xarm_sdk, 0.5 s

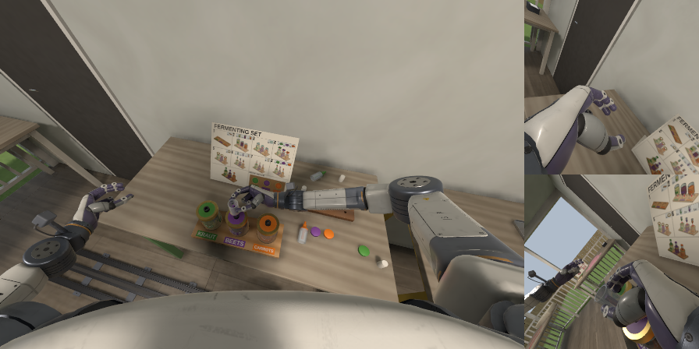R 422 91 215, -53 85 -6, 85 53 -2, 28, tips 13 26 124, 23 70 125, 6 70 125, -10 43 56, -22 41 51. L 437 460 275, 75 -57 -34, -60 -80 0, 45, tips 15 -17 125, 23 -77 125, 6 -76 125, -10 -40 66, -22 -39 60. Base. Head 0 52. Camera 125 0 769, 62 0 -79, 0 -100 0
right.set_servo_cartesian([422.1, 91.2, 214.6, -163.6, -86.2, 105.5])
right.set_gripper_position(252)
right.move_thumb(13.3, 26.1, 123.8)
right.move_index(22.7, 69.7, 125.3)
right.move_middle(5.5, 69.5, 125.0)
right.move_ring(-9.9, 42.9, 56.0)
right.move_little(-21.8, 41.4, 50.8)
left.set_servo_cartesian([437.5, 460.0, 275.0, -179.7, -69.9, -37.4])
left.set_gripper_position(395)
left.move_thumb(15.2, -17.0, 124.7)
left.move_index(23.5, -76.9, 125.4)
left.move_middle(6.4, -76.5, 125.0)
left.move_ring(-9.8, -40.2, 66.1)
left.move_little(-21.6, -39.0, 59.7)
base.move(0.0, 0.0, 0.0)
head.move(-0.1, 52.0)

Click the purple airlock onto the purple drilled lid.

right.set_servo_cartesian([422.2, 91.0, 203.7, -165.6, -86.2, 107.5])
right.set_gripper_position(123)
right.move_thumb(16.8, 58.2, 110.9)
right.move_index(21.1, 51.9, 120.2)
right.move_middle(5.3, 52.4, 118.0)
right.move_ring(-10.1, 42.3, 55.8)
right.move_little(-21.2, 40.9, 51.2)
left.set_servo_cartesian([437.4, 459.9, 275.0, -179.7, -69.9, -37.4])
left.move_thumb(15.3, -16.9, 124.7)
left.move_index(23.5, -77.0, 125.4)
left.move_middle(6.4, -76.6, 125.1)
left.move_ring(-9.9, -40.0, 66.8)
left.move_little(-21.4, -39.1, 59.7)
base.move(0.0, 0.1, 0.0)
